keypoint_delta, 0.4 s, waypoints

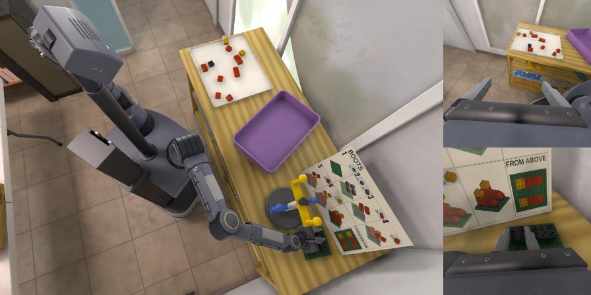R 488 1123 -7, 84 53 14, 17 0 -99, 30. L -548 839 810, 68 62 41, 52 0 -86, 110. Base. Camera 1156, 2 94 35, 100 -2 0

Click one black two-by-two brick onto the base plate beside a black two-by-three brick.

R501513500500506472490506531 L499500501500501499501501499 B500500500
